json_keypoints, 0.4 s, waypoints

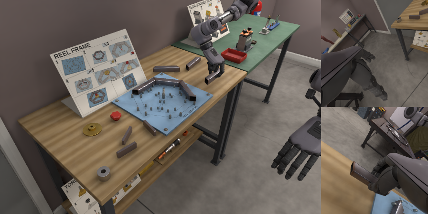R 156 -274 939, 1 0 -100, -30 96 0, 24, tips 15 27 124, 22 66 125, 5 66 125, -12 42 56, -28 39 51. L 416 312 1035, 0 0 -100, -100 0 0, 96, tips 15 12 123, 26 -105 124, 5 -106 125, -16 -106 122, -40 -102 103. Base. Camera 951 479 1546, -42 -67 -62, -85 52 1
{"right": {"points": [155.0, -274.7, 1059.1, 162.0, -295.3, 939.1, 149.1, -253.5, 939.1], "thumb": [14.5, 27.2, 123.9], "index": [22.2, 65.9, 125.2], "middle": [5.0, 65.9, 125.3], "ring": [-11.7, 41.9, 56.0], "little": [-27.6, 39.3, 51.5]}, "left": {"points": [415.6, 312.1, 1154.8, 357.6, 312.3, 1034.8, 473.6, 312.3, 1034.8], "thumb": [15.0, 12.0, 123.1], "index": [25.9, -105.4, 124.4], "middle": [5.0, -106.2, 125.3], "ring": [-16.1, -106.3, 121.7], "little": [-39.7, -102.0, 103.2]}, "base": [0.0, 0.0, 0.000]}

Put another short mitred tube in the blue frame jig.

{"right": {"points": [310.5, -227.4, 1060.2, 315.4, -240.9, 940.2, 306.4, -212.9, 940.3], "thumb": [18.7, 61.6, 109.4], "index": [20.3, 47.3, 118.9], "middle": [5.0, 47.8, 117.7], "ring": [-11.5, 41.5, 56.7], "little": [-27.2, 39.0, 52.2]}, "left": {"points": [415.9, 312.2, 1154.8, 357.9, 312.3, 1034.8, 473.9, 312.3, 1034.8]}, "base": [0.0, 0.1, 0.000]}
